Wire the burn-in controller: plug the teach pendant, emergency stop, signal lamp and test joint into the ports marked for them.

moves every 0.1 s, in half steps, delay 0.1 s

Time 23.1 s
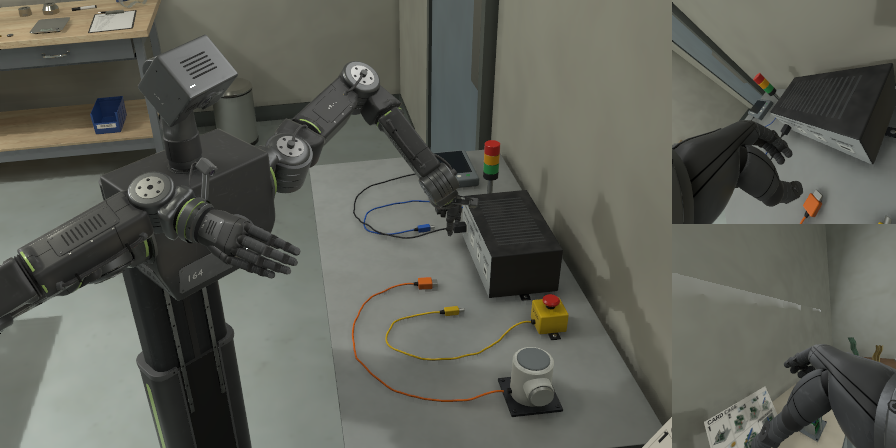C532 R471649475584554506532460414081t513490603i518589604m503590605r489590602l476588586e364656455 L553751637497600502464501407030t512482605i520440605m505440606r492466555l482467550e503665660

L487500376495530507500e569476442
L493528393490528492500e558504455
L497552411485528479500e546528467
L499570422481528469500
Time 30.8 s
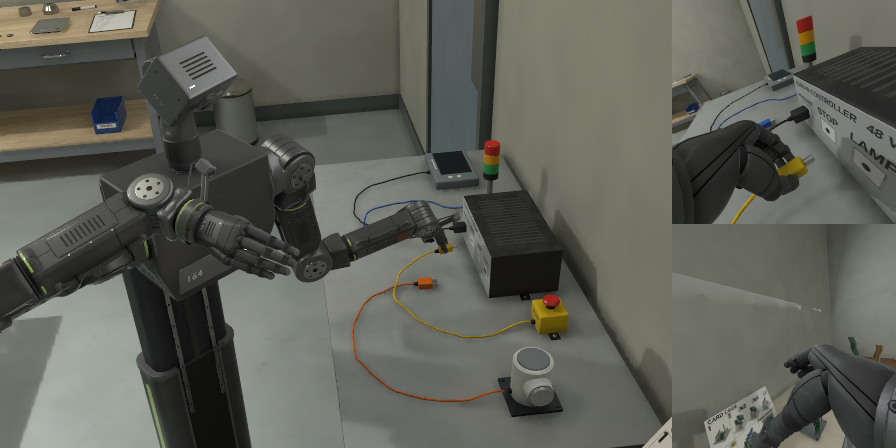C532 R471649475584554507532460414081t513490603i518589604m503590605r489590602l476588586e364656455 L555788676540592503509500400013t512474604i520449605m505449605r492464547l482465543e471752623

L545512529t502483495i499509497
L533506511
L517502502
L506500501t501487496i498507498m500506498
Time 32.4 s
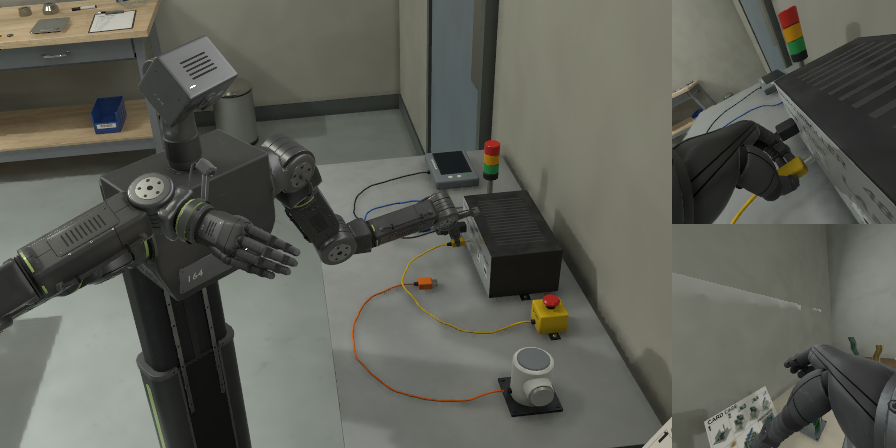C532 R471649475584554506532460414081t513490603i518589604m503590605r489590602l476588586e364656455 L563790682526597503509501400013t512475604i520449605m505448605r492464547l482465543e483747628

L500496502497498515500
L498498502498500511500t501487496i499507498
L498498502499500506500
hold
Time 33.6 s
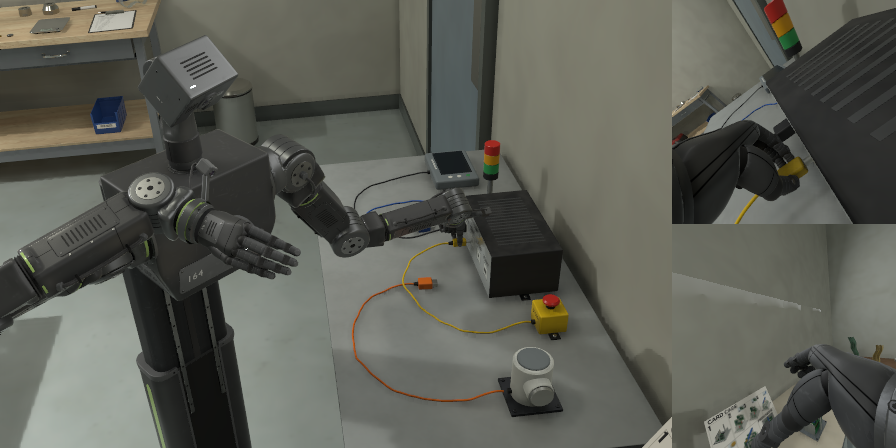C532 R471649475584554506532460414081t513490603i518589604m503590605r489590602l476588586e364656455 L565790682515599502511501401014t512475605i520449605m505448606r492464547l482465543e490744629

L508498500
L508498500
Lt501489497i499506498m500505498
Lt502486496i499508498m500506498
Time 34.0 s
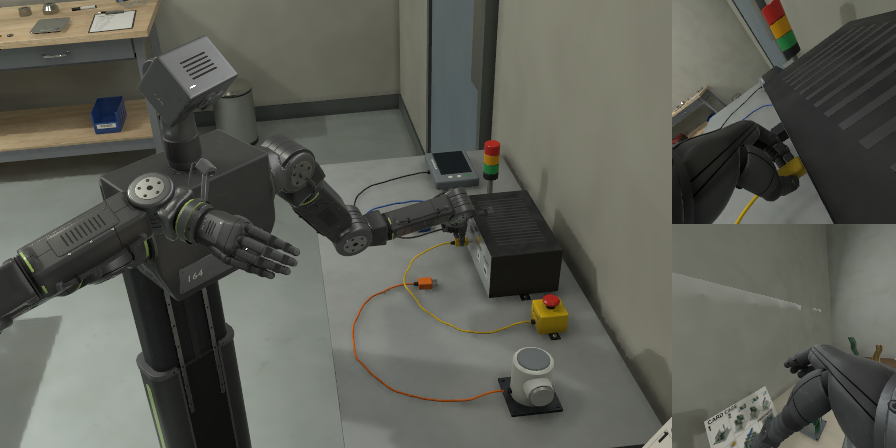C532 R471649475584554506532460414081t513490603i518589604m503590605r489590602l476588586e364656455 L566790682514599502511501401014t512475604i519449605m505448605r492464547l482465543e491743629

Lt502483494i499509497m500508496
Lt503481493i499510497m500509496
Lt503480493i499511496
L500498500t503481493m499509496
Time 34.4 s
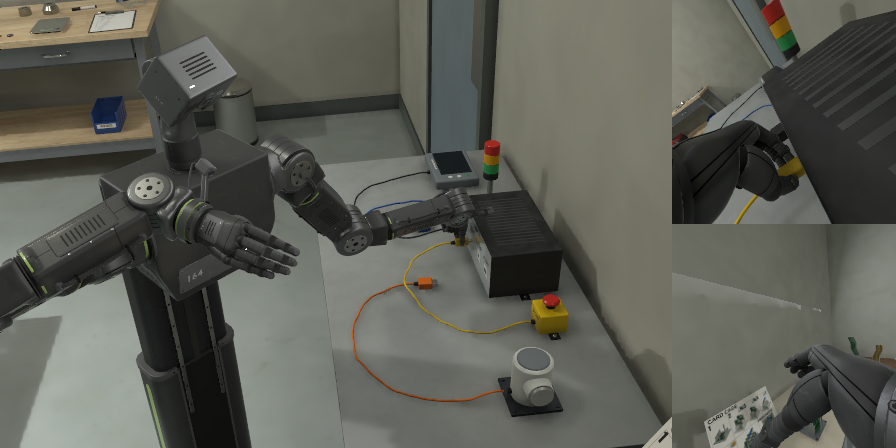C532 R471649475584554506532460414081t513490603i518589604m503590605r489590602l476588586e364656455 L566790682515599502511501401013t512474604i520449605m506448605r492464547l482465543e492743629

L494498499i498510496
L485498499t503483494i498510497m499508497
L482498500
L484498500t501489497i499507498m500505498
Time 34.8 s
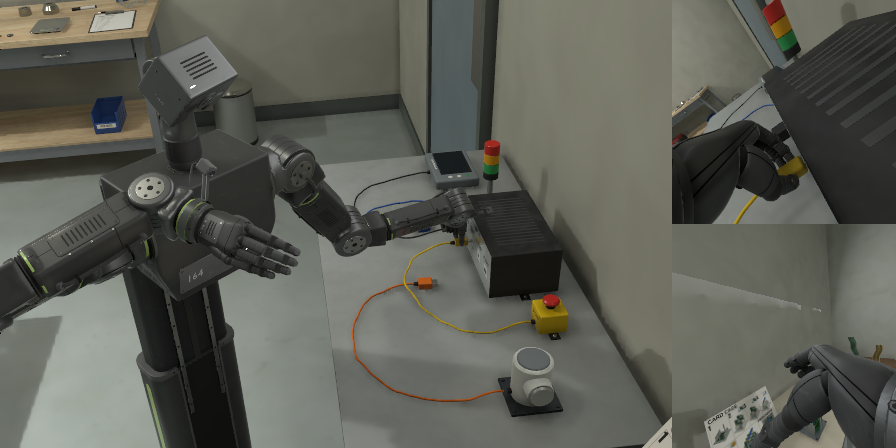C532 R471649475584554506532460414081t513490603i518589604m503590605r489590602l476588586e364656455 L565790682515599502511501401013t512474604i520449606m505448605r492464547l482465543e490744629

L488498501
Lt501490497i499506498
Lt501490497m499504498
Lt501491497i499505498
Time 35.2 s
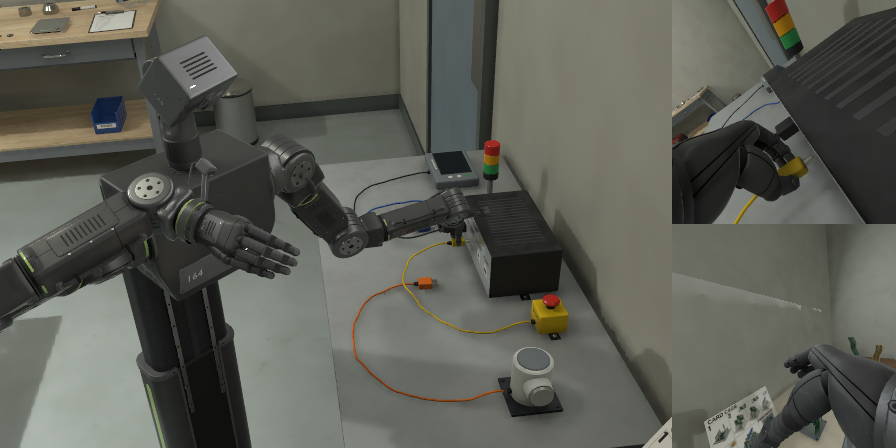C532 R471649475584554506532460414081t513490603i518589604m503590605r489590602l476588586e364656455 L564790682515599502511501401014t512475604i520449606m506448605r492464547l482465543e489744629

Lt501490497
Lt502488497i499506498m500505498
Lt502484495i499508497m500507497
Lt502482494i498509497m500508497
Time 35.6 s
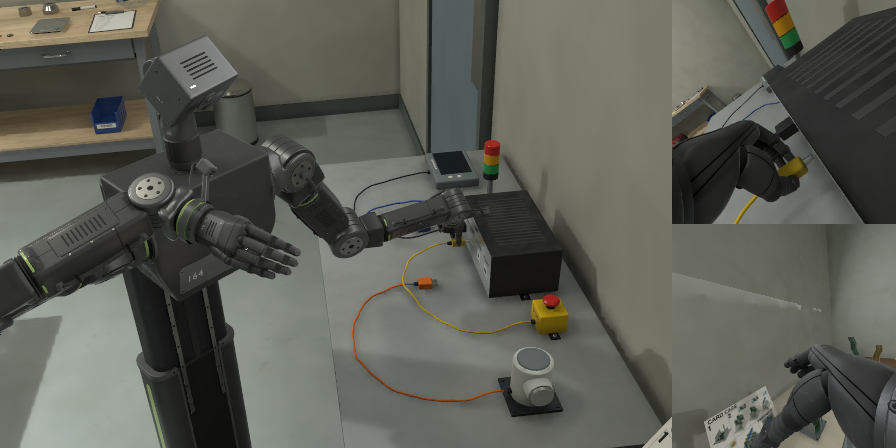C532 R471649475584554506532460414081t513490603i518589604m503590605r489590602l476588586e364656455 L564790682515599502511501401013t512475604i520449605m505449605r492464547l482465543e489744629

L500498502502498500500
L502498502502496502500
L504498501t502483495i499509497
L504498501
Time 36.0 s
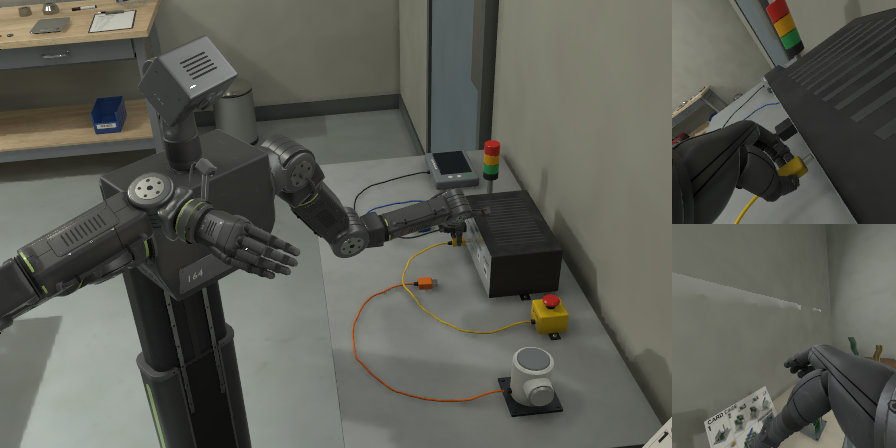C532 R471649475584554506532460414081t513490603i518589604m503590605r489590602l476588586e364656455 L564790682514599503512502401013t512474604i520449605m506449605r492464547l482465543e490744629

L504498501
L507498503t502485495i499508497m499507497
L509498502t501487496i499507498m499506497
L508498500t501488496
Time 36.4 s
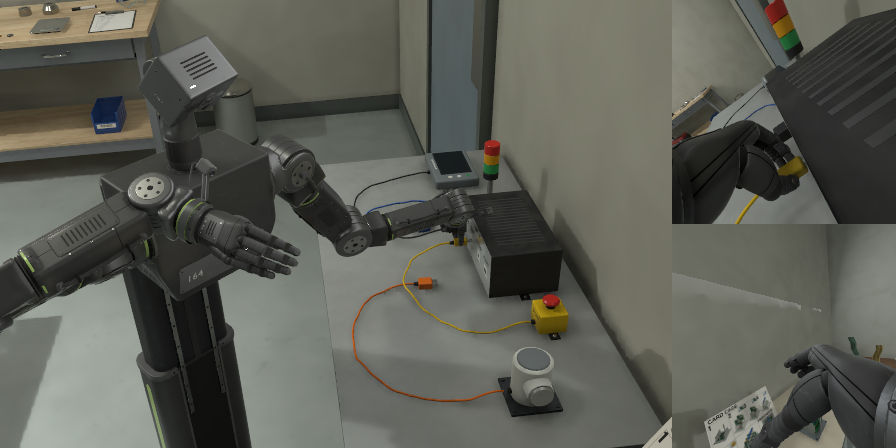C532 R471649475584554506532460414081t513490603i518589604m503590605r489590602l476588586e364656455 L566790682514599504512502401013t511475604i520449605m505448605r492464547l482465543e492743629

Li499506499m500505498
Lt503488497
Lt503486496i498507498m500506498
Lt503485495i498508497m500507497
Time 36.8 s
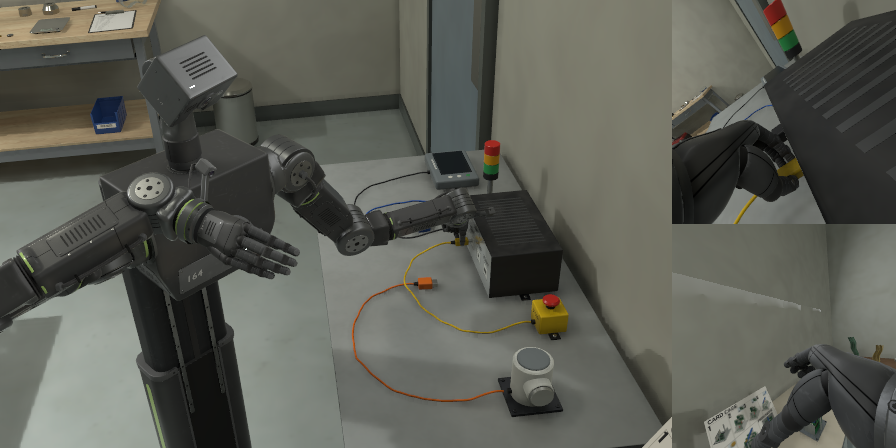C532 R471649475584554506532460414081t513490603i518589604m503590605r489590602l476588586e364656455 L566789682514599504513502401013t512475604i520449606m505448605r492464547l482465543e492743629

hold
Lt503486496i499507497
L492500502
L486500501t503484495i499508497m499507497
L482500500t503485495
L484498500t502487496i499506498m499506497
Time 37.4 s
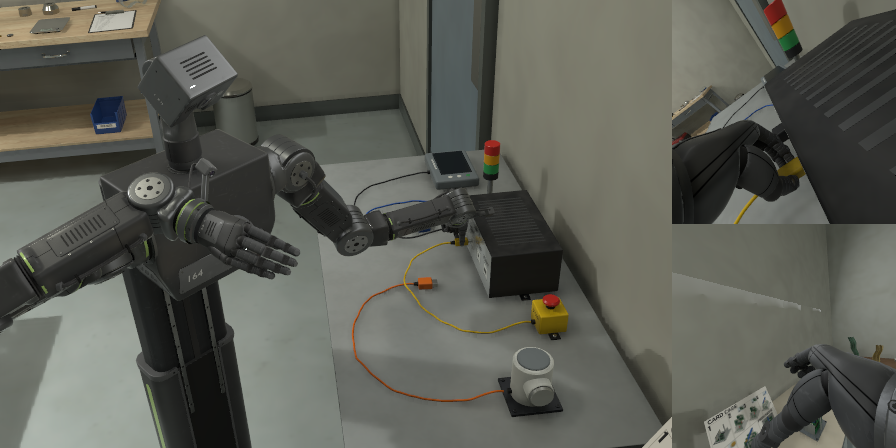C532 R471649475584554506532460414081t513490603i518589604m503590605r489590602l476588586e364656455 L565790682514599504512502401013t512475604i520449605m505449605r492464547l482465543e491744629

Lt502486496i499507498
hold
L496498501t502485496
hold
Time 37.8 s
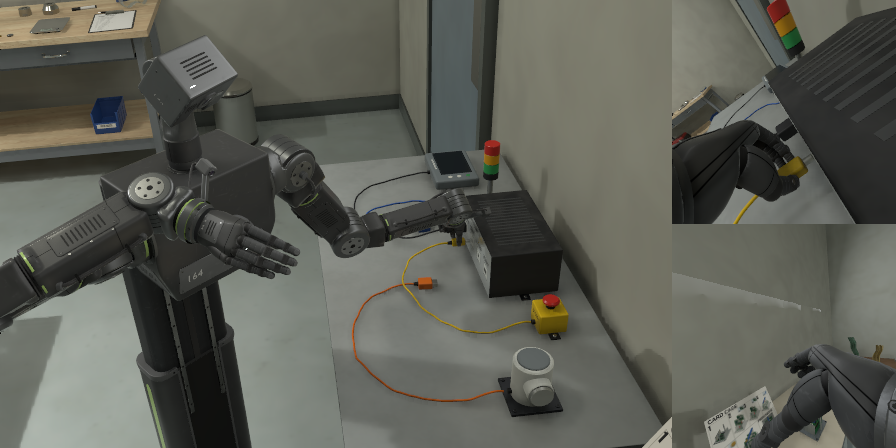C532 R471649475584554506532460414081t513490603i518589604m503590605r489590602l476588586e364656455 L564790682514599504512502401013t512475604i520449606m505449605r492464547l482465543e490744629

hold
hold
L500498500500502502500t502488496i499507498m500505498
L502498500500504502500t502489497
L504498499i499506498
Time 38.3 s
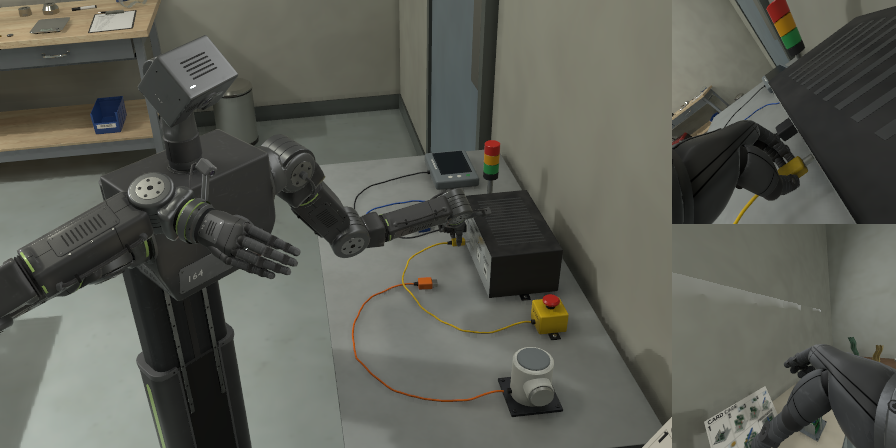C532 R471649475584554506532460414081t513490603i518589604m503590605r489590602l476588586e364656455 L564790682513599504512502401014t513475604i520449606m505448605r492464547l482465543e490744629

Lt501490497
L504498501m500504498
L506498501
L509498502t501488496
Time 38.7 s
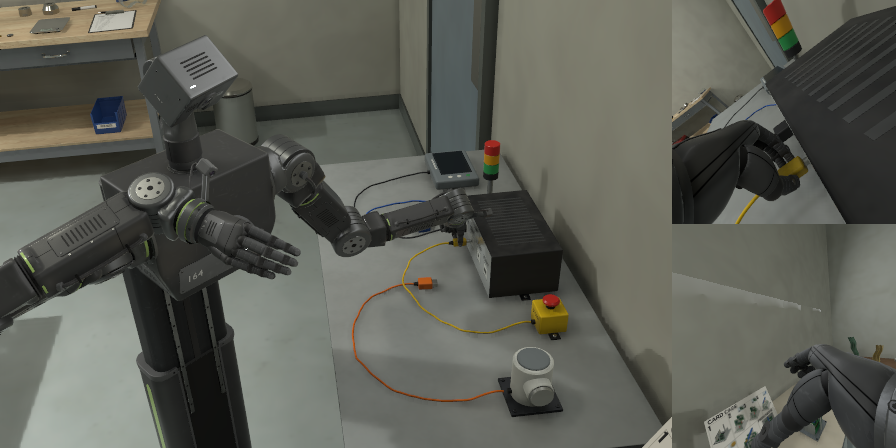C532 R471649475584554506532460414081t513490603i518589604m503590605r489590602l476588586e364656455 L565790682513599504511502401014t513475604i520449605m506448605r492464547l482465543e491743629

L508500500t501487496i499507498m499505498
Lt501486496m499506498
L502498500t502485495i499508497m499507497
Lt503483495i499509497m500508497
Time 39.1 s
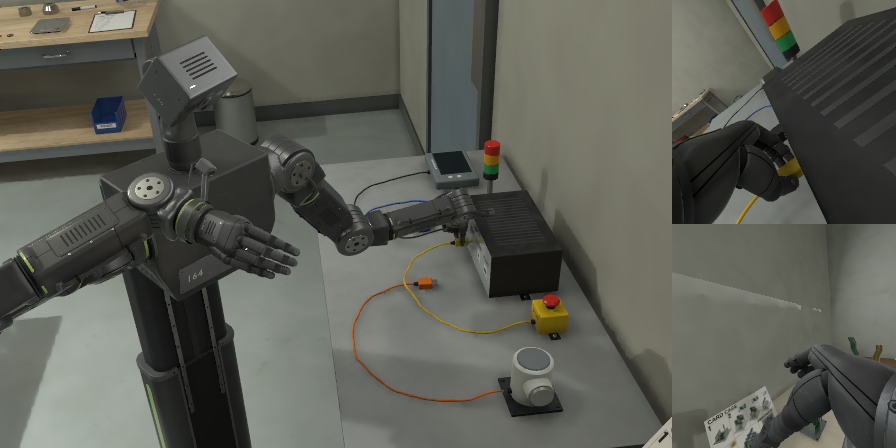C532 R471649475584554506532460414081t513490603i518589604m503590605r489590602l476588586e364656455 L566790682513599504511502401013t512474604i520449606m505448605r492464547l482465543e492743629

Lt503482494i498510497m500509497
Lt503480493i498511496m500509496
hold
L492498500t503482494i499510496
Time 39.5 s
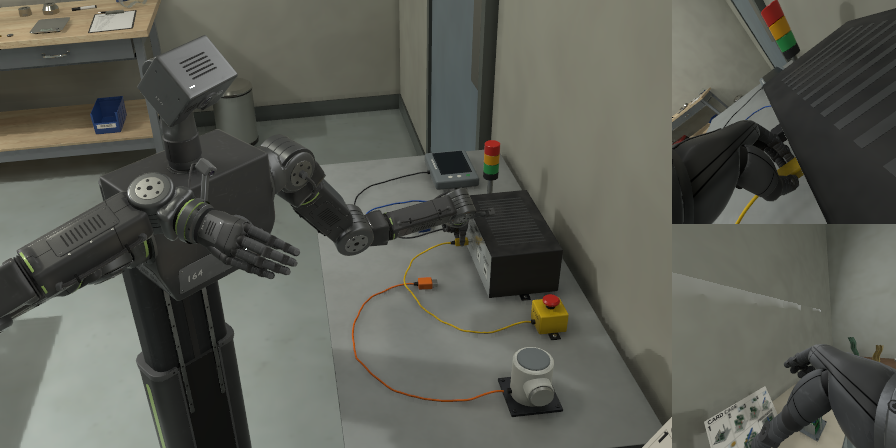C532 R471649475584554506532460414081t513490603i518589604m503590605r489590602l476588586e364656455 L566790682513599504511502401013t512474604i520449605m506449605r492464547l482465543e492743629

L485498499t503483495i499509497m499508497
L482500500t502486496i499507498m499506498
L484500500t502489497i498506498m500504498
Lt502490497i498505498m500504498
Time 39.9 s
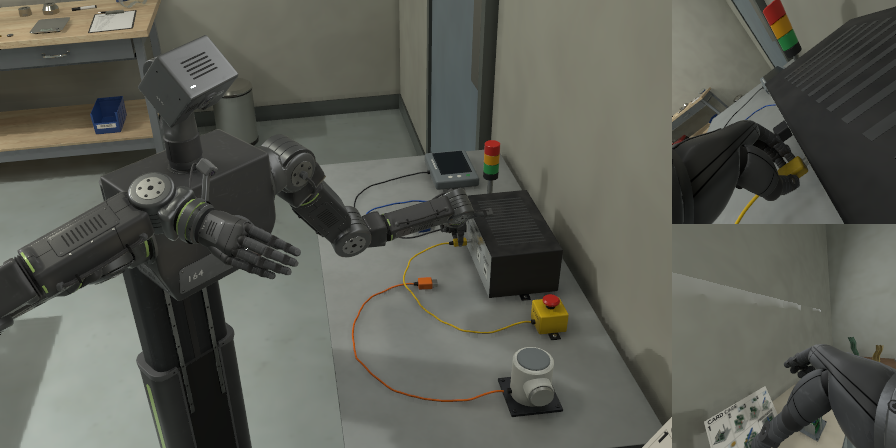C532 R471649475584554506532460414081t513490603i518589604m503590605r489590602l476588586e364656455 L564790682513599504511502401013t512475604i520449606m505448605r492464547l482465543e490744629

L492498502t501491497i499505498
L496498501t501491498
Lt501488497i499507498
Lt502484495i499508497m500506497
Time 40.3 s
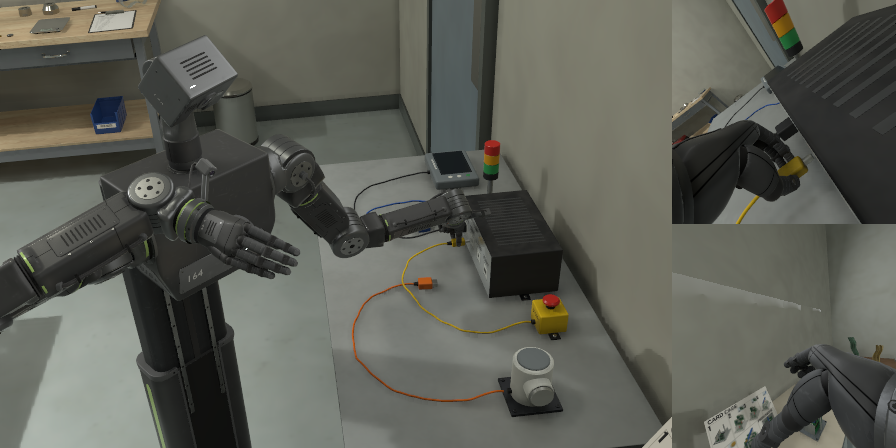C532 R471649475584554506532460414081t513490603i518589604m503590605r489590602l476588586e364656455 L564790682513599504511502401014t513475605i520449605m505448605r492464547l482465543e489744629

hold
Lt501485495
Li498508498m499506498
L500498502499500504500
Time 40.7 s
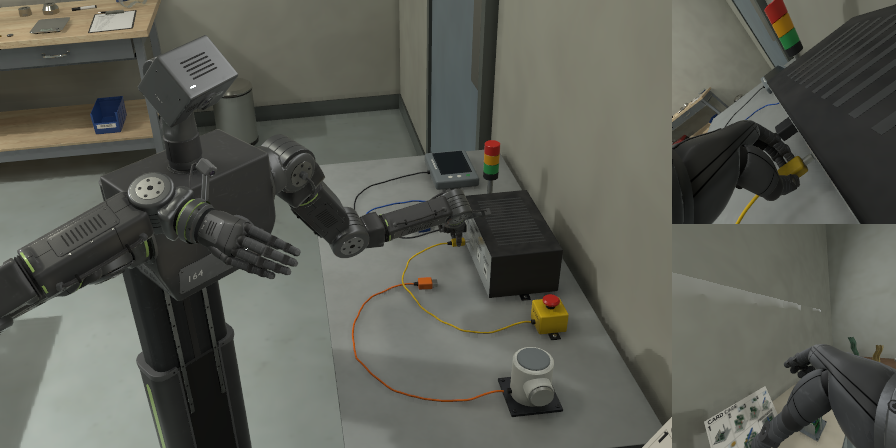C532 R471649475584554506532460414081t513490603i518589604m503590605r489590602l476588586e364656455 L564790682513599504511502401013t512474604i520449605m506448605r492464547l482465543e489744629

L502498502499502506500
L505498503499502506500
L504498501t502487496i499508497
L504498501t502488496
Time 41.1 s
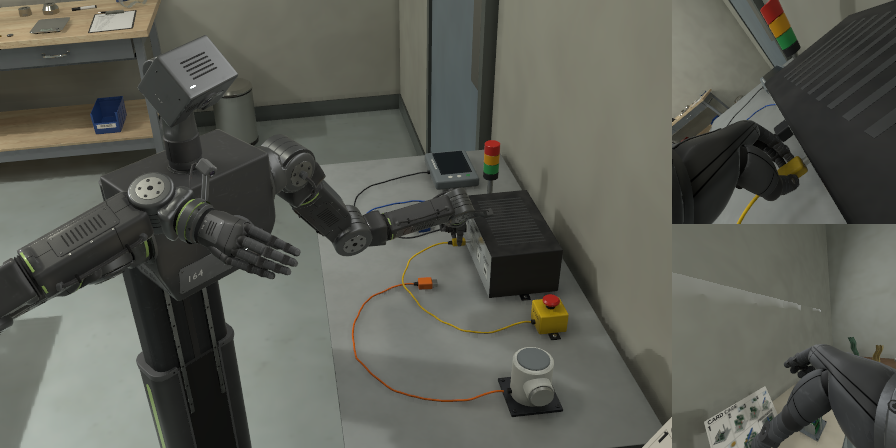C532 R471649475584554506532460414081t513490603i518589604m503590605r489590602l476588586e364656455 L565790682510599503510502401013t512474604i520449606m505448605r492464547l482465543e491743629

L506498501m500506498
L508496500i499507498m500505498
L508496500t501486496
L506498501
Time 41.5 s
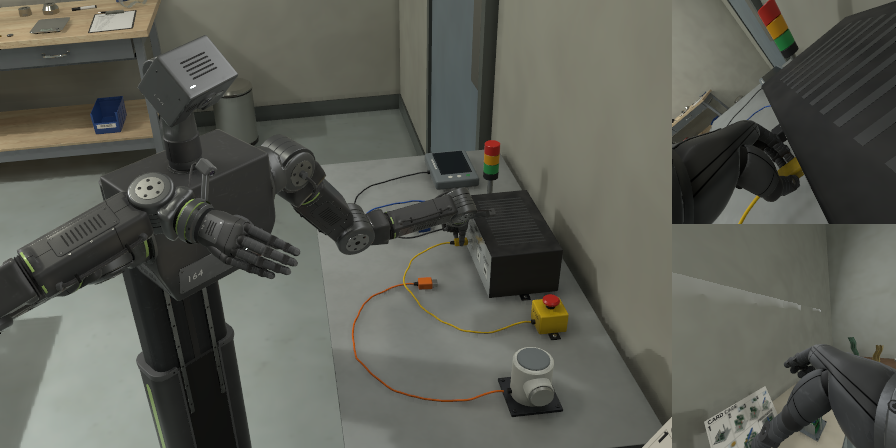C532 R471649475584554506532460414081t513490603i518589604m503590605r489590602l476588586e364656455 L566789682509599503510502401013t512475604i520449605m505448605r492464547l482465543e493742629

hold
Lt503485495i499508497m499507497
Lt503484495i499509497m499508497
Lt504483494m499508496
Lt504477491i498512496m500511495
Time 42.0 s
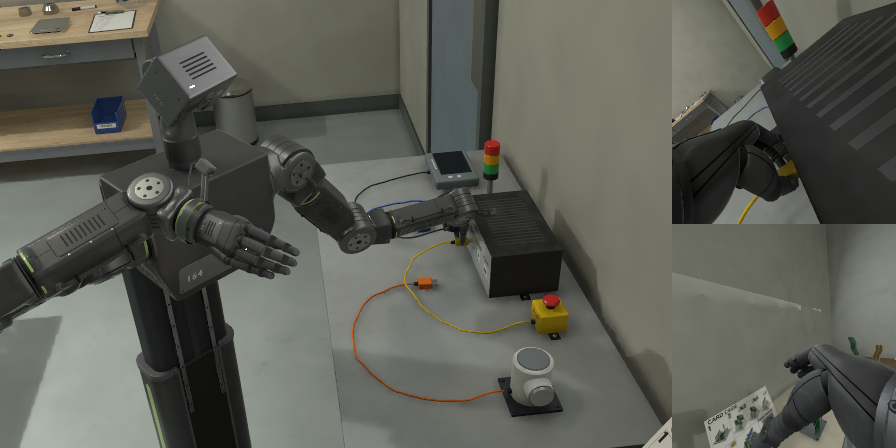C532 R471649475584554506532460414081t513490603i518589604m503590605r489590602l476588586e364656455 L566790682509599503510502401013t511474604i520449605m505448605r492464547l482465543e494742629

L502500500499500496500t506466483i497518492m500516491
L504500499500500492500t507463480i497520491m499518490
L510500498500498492500t507463479i496521490m498519490
L516500497501498494500
